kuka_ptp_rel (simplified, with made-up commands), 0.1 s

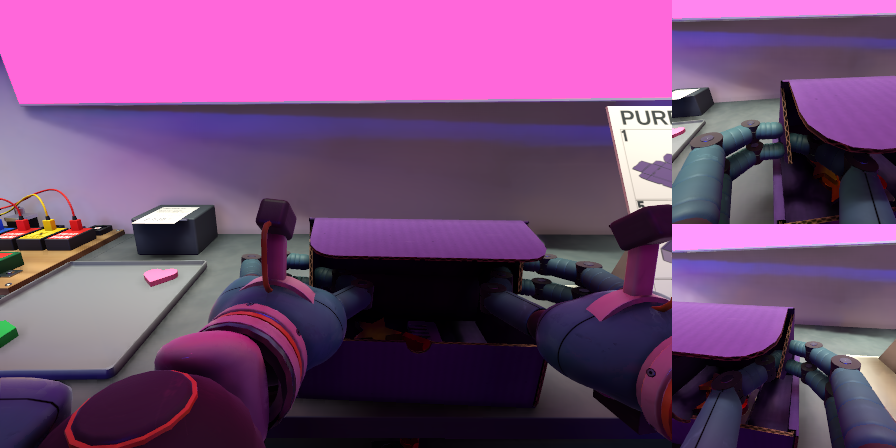R joints 25 47 -50 131 -40 -66 165, 479 -164 108, 99 8 -11, 9 -99 8, 0, tips 0 -6 144, 12 11 146, -12 7 145. L joints 53 34 -74 118 -35 -82 173, 502 22 104, 98 -15 -13, -16 -98 -7, 0, tips 0 9 129, 12 -9 130, -12 -6 131. Torso joints 470. Base. Head 0 17. Camera 200 0 247, 96 0 -30, 0 -100 0

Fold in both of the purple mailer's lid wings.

R: PTP_REL {A1 0.03, A2 -0.06, A3 -0.03, A4 -0.08, A5 -0.04, A6 0.02, A7 0.01}
R: GRIP(0.5)
L: PTP_REL {A1 -0.01, A2 0.08, A3 -0.07, A4 -0.11, A5 -0.32, A6 0.21, A7 -0.02}
